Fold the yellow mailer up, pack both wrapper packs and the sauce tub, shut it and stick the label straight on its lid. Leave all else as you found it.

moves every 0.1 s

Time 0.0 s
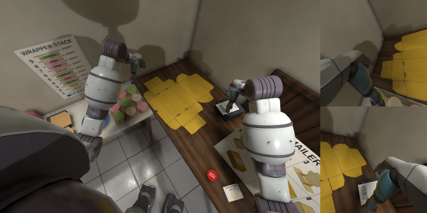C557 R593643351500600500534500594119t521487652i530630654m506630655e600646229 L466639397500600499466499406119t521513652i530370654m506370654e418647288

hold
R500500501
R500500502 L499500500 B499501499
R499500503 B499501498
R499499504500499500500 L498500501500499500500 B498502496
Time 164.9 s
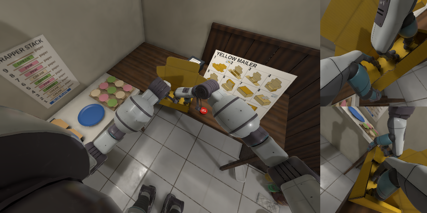C557 R535676372510597522413498549026t521534654i530581655m506581654e614627256 L501671378476596510462500407044t519491653i557404656m508450581e422653278

Rt500501500 Li496489499
hold
Li495489498
Li494489498
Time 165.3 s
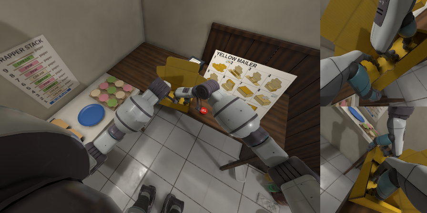C557 R535676372509597522413497549025t521535654i529581655m506581654e614627256 L501672378476596510462500407049t519491653i554393655m508450580e422653277

Li494489497
Rt501500499i501500500 Li493493498
Li490503500
Li489514501
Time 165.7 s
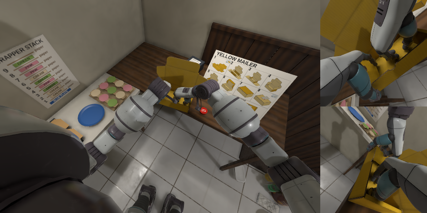C557 R535676372509597522413497549024t522536653i530580654m506581654e615627255 L501672378476597510462500408052t519491653i546387653m508450580e422653277

Li490515501
hold
hold
Lt501498500
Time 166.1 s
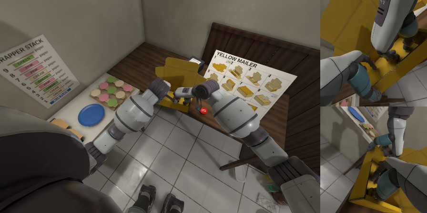C557 R535676372509597522413497549024t522536653i530580654m506581654e615627256 L501672378476597510463500407046t519492653i538400654m508450580e422653278

Rt500498501
Lt501497501
Rt500498501i499501500
Lt500497501
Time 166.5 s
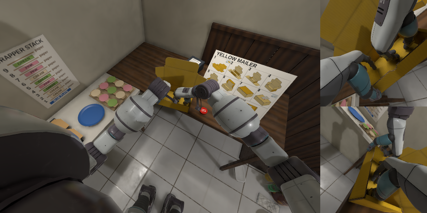C557 R535676372509597522413498549026t521535654i530581654m506581654e615627256 L501672378476596510463500407045t520490654i538400654m508450580e422653277

Lt498498500
R503508500 Lt497498499
R503510501 Lt496499498
R503513501 L500500501500499500500
L500497499500497500500
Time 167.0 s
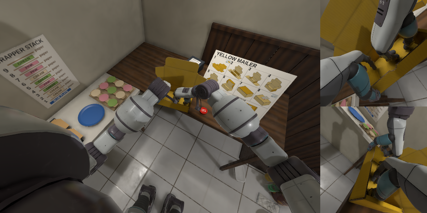C557 R535676373509597522413497549026t521534654i529580654m506581654e614627256 L501672378476596510463501407044t517490652i538400654m508450580e422653278

Ri500501501 L499494497500496500500
Rt501500499 L496493498500496502500t498501501
Rt502501499i501501501 L494494500500498503500
R501501502500500500500 L503503503500501499500
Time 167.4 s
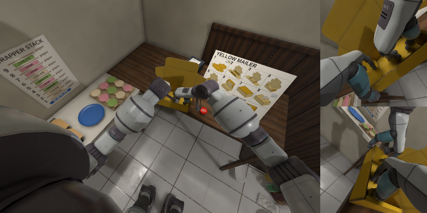C557 R534676373509597522413497549024t521535653i529579654m506581654e614627256 L499669377474596509467500406045t515490653i538400654m508450580e423653277

R501501501 L505506503
Ri501503501
hold
Rt499499500i500503501
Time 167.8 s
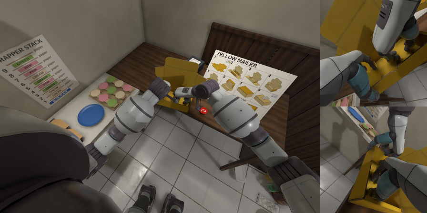C557 R534676372509597522413497549024t523536653i530580655m506581654e614627255 L501670377476597510466501406044t514490653i537401654m508450580e423653276

Rt499499501
R501503500
R501506500500500499500 L499501499499500501500
R502508500500501499500 L499501498498499501500
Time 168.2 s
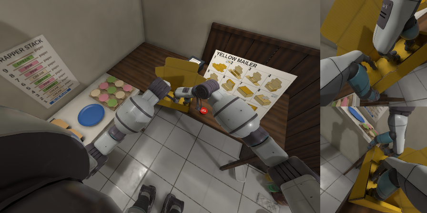C557 R534676372509597522413497549026t522535654i530581655m506581654e614627256 L501670377476597510466501406045t514490653i538401654m508450580e423653276

R503510501i499502501
R503512501 L498501499
L496498500500500501500
R504512501t500501500 L493497502501499502500
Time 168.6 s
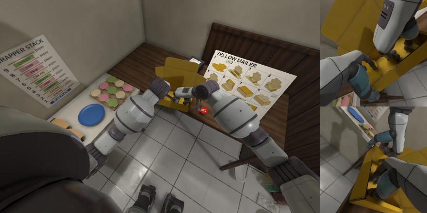C557 R534676373508597523413496549025t521534654i529580655m506581654e614627256 L500669377475596508467500406045t514490653i538401654m508450580e423653277

L491498504501499503500
Rt500501499i500504500 L490500505
L490501505
Ri501504500 L490502505
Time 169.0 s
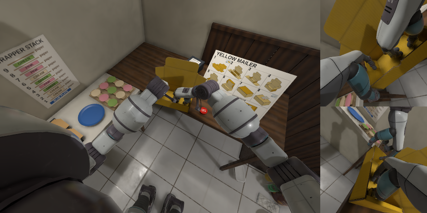C557 R534676373509597522413497549024t521536653i529580654m506581654e614627256 L496668377473596509467500406045t514490653i538401654m508450580e421653277

L490502505
L491502505
Ri501503502
hold
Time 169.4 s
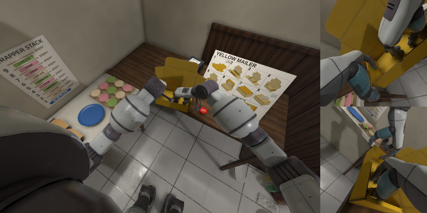C557 R534676373509597522413497550023t521537653i530581654m506581654e614627256 L494668378474596510466500406045t514490653i541400653m508450580e418652277

Rt500497501
hold
Rt500497501
R504514501i500503502 L499503502500498502500
R504517501 L503503499
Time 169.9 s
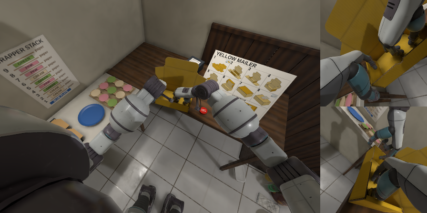C557 R534676373509597523413496549025t521535653i530580654m506581654e614627256 L494668378473596510465500406045t514490653i541400654m508450580e418652277

L508504497500497502500
L511504496500498502500
R504518501i501505501 L510507498500499502500
Ri501506501 L506510500
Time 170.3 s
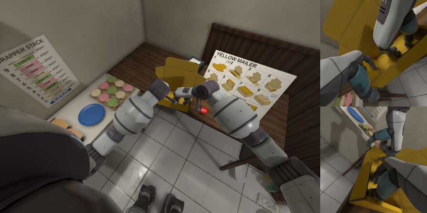C557 R534676373508597523413496549026t521534654i530579655m506581654e614627256 L498670376471595510467500406045t514490653i538401654m508450580e422653276

Rt501500500 L500510502
Rt501500500 L494505505
Ri501506502 L491501507
Rt501501500 L490500506
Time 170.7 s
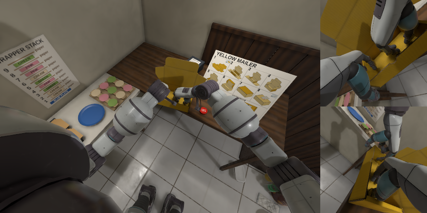C557 R534676373509597523413496549025t521534653i530580654m506581654e614627256 L496672376471595510467500406044t514490653i538401654m508450580e421653276

L491500505
L491499506m500501499
Ri501506502 L492498506
L492497506m500501499
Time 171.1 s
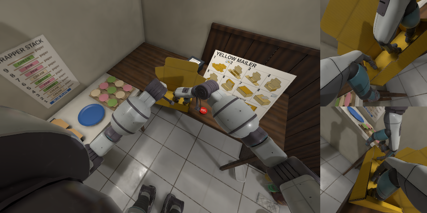C557 R534676373509597523413496549025t521535653i530580654m506581654e614627256 L494671377471595510466499406045t514490653i541400654m508450580e418652276

L492496506
L492496506m500499501
L493497506
Rt501501499
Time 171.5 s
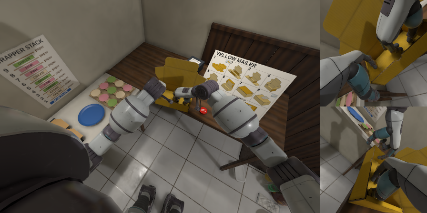C557 R534676373509597523413496549025t521535653i530580655m506581654e614627256 L493669377472595510465499406046t514490653i542399654m508450580e417652276

Ri500507501
Ri500507502
hold
Rt500498500 L495501506
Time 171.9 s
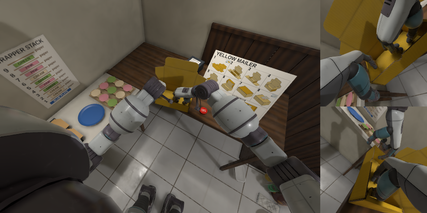C557 R534676373509597523413496549023t522537652i530580654m506581654e614627256 L493669377472595510465499406046t514490653i542399654m508450580e417652276

Rt500497501i501508502 L494502508500497500500
L494502510500497499500
hold
L494502507
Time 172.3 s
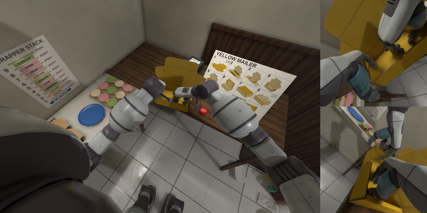C557 R534676373509597523413496549024t522537653i530581654m506581654e614627256 L493669379473596509465499406044t514490653i542401653m508450580e417652277

Rt500497500
hold
Rt500496500
L497502505500497498500
Rt500495501 L501502503498497494500
L503504502497497492500
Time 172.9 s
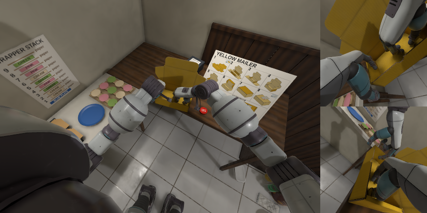C557 R534676373509597523413496550024t522536653i530580654m506581654e614627256 L493670378477597508465500406044t514490653i540401654m508450580e418652276

L505506501498498493500e501501495
R505516499t500496501i502508503 L505509501499498496500
R505513499 L504510501
R505511500 L503510501
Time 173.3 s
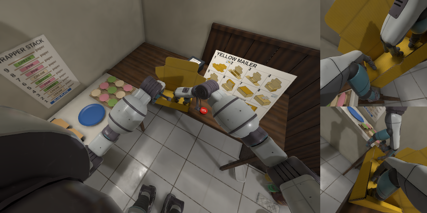C557 R535676373509597523413496549026t522534654i530581655m506581654e614627256 L495672378484598506467500405044t514490653i537401654m508450580e418653274

R504509500 L504511500
R503509500 L505512499499500501500
R503509500i501507501 L506513498498501502500
Rt499498500i501506501 L506513498498501502500m499499502
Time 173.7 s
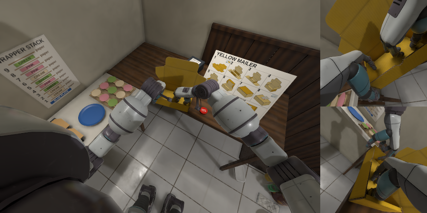C557 R535676373510597522413497550027t522534654i530582656m506581654e615627256 L496672379484598508468502405044t514490653i537401654m508450579e419653274

Lm498499503
Rt499499499 Lm498499504
Rt500500499i500506500 Lm498498504
hold
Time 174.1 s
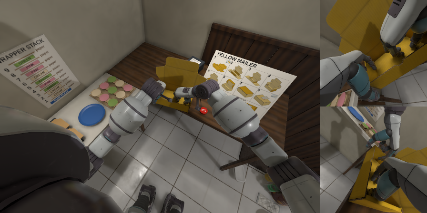C557 R535676373510597522413497550026t521534653i530581655m506581654e615627256 L496672379484598509469503405044t514490653i537401654m507450580e419653273

Ri501506501
Ri501505501 Lm500498503
L503510499t507498500i493502501m501499533
L503503498497502503500t507495500i493506501m499467571
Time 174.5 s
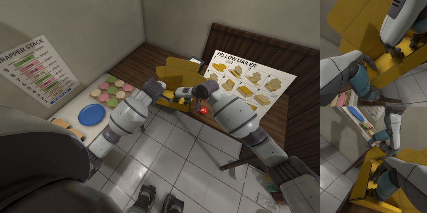C557 R535676373510597522413498550026t521534653i530582654m506581654e615627256 L496672378484598509469503405042t516490653i536401654m507453586e419653273

L503495498497502504500t506492500i494510500m498459568
Rt500500501 L502491500t502490500i496510500m498453552
Ri501504502 L502491502496501500500t501489500i498505500
L503481504496501496500t500499500i499500500
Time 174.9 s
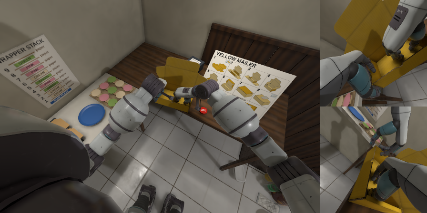C557 R535676373510597522413498550027t521534654i530582654m506581654e614627257 L496664377482598508467501406038t521479653i530410655m506430646e420653276

Rt501501500i501503502 L503474503495503493500t501491499i499506499m500485508
L501475503496509491500t502480497i499515497m500499501
Ri500504501 L499483503496515492500t502474495i500519496m500507498
L497493503497519493500t499502501i500496501m500496501
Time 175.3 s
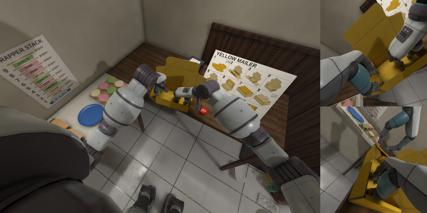C557 R535676373509597523413497549026t521535654i530581655m506581654e614627255 L497655377493600504457501410019t523461651i529423652m506419653e417651280

L497496504498520494500
Ri500503500 L498499504498520495500
L498499504499520496500
L498501504499520497500t500501500
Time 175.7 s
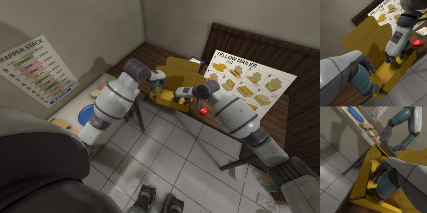C557 R535676373509597523413497549025t522535654i530581654m506581654e615627255 L497653378500600503434502425039t521472653i529413655m506412655e408646284

L498501504499521497500
L498501504499521497500
L498501504500521497500
Rt500500499i499502501 L499502503501520497500
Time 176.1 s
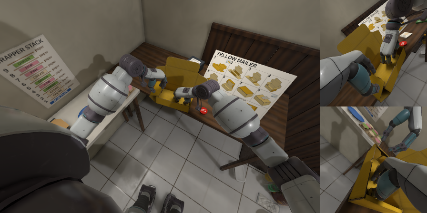C557 R535676373509597522413497549026t522535654i530581654m506581654e615627255 L496652380504600503415505447039t521472653i529412655m506412655e401641290

L499502504501520498500
L499503503502520499500e494491513
L499504504503520500500
L500505503503520500500
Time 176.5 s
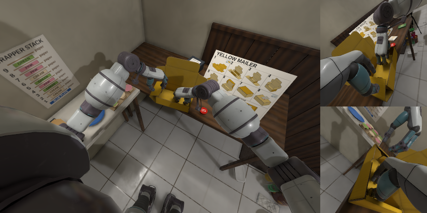C557 R535676373509597522413497549025t522535653i529580654m506581654e615627255 L496653381507600505404508473039t521472653i529412655m506412655e398637294

L500504503504520501500
Rt499499501i501503502 L500505502505520502500
L500506501506519502500
L500506502506519502500
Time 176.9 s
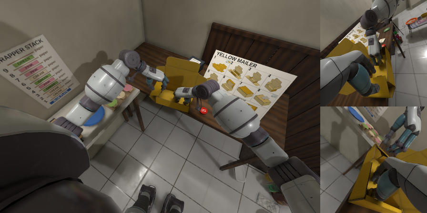C557 R535676373509597522413497549026t521535653i530580655m506581654e615627255 L496654382507599511400507501039t521472653i529412655m506412655e396633300

Rt500501500 L500506502506519503500
L500507502507519503500
Ri500504500 L500507502506515503500
L500505501504509502500
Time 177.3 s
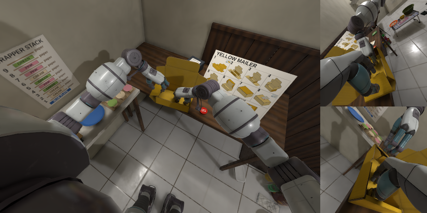C557 R535676373509597523413496549025t521535653i530580655m506581654e615627255 L496656382507598518403502526039t521472653i529412655m506412655e396630304

L500502501501503501500
hold
hold
R502511501 L492502508500500492500t500501500i500499500m500499500e498505490
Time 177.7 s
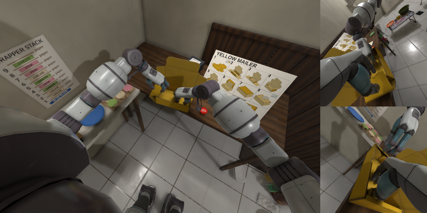C557 R535676373509597523413497549025t521535653i530581654m506581654e615627255 L496656382507598519404501529039t521472653i529412655m506412655e396629305

R502513501t501500500 L484502515500500485500t500505500i500495500m500496500
L479504517500500480500t500507500i500493500m500493500
L481505516500500480500
R502513501 L485507514499500480500
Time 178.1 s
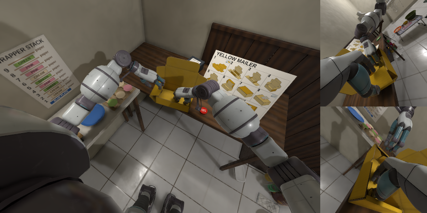C557 R535676373509597523413496549025t521535653i530580654m506581654e615627256 L490656388530593519407523529051t521478653i529406655m506406655e394633298

L488506512499501480500
Ri501504502 L492507509499501480500
L494509506498502481500
L497515504497503481500
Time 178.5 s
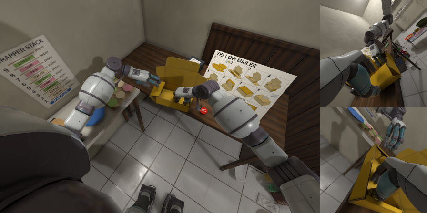C557 R535676373509597523413496549025t521535653i530580654m506581654e614627256 L487658391555582517418549530053t521479653i529405655m506405655e397638293

L498520502497505482500
L501526500497506482500
Rt502501499 L504526499497506483500
Ri501505501 L511515497
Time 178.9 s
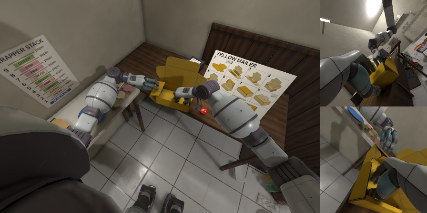C557 R535676373508597523413496549025t521534653i530580655m506581654e614627256 L488666390575566509436569533053t521479653i529405655m506405655e407642292

L516500496499501499500
Rt501501500i501506501 L520491495501498508500
Ri501507502 L521493494502496513500
L521496495503495516500
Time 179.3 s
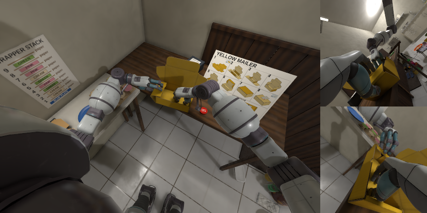C557 R535676373509597523413496549024t522536653i530580654m506581654e614627256 L495665388571570510431565533054t521479653i529405655m506405655e408643290

L520499496503495518500
L518501497503494518500
Rt500500501 L516502498503494517500
Ri500507502 L510502499502496511500t501499500
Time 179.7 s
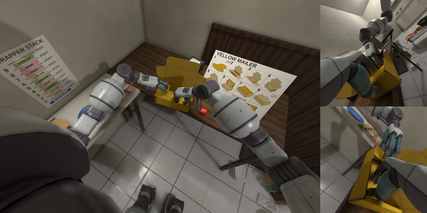C557 R535676373509597523413496549024t522536653i530580654m506581654e614627256 L501666386550585519415544529054t521480653i529405655m506405655e403641290

hold
Rt499498500i500507502
hold
hold
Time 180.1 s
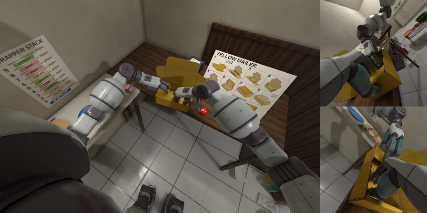C557 R535676373509597523413496549024t522536653i530580654m506581654e614627256 L502666386546586520413540528055t521480653i529405655m506405655e402641291

Rt500498501
Ri501508503 Lt501498501
hold
Rt500497500 L502502502t501497500
Rt500498500
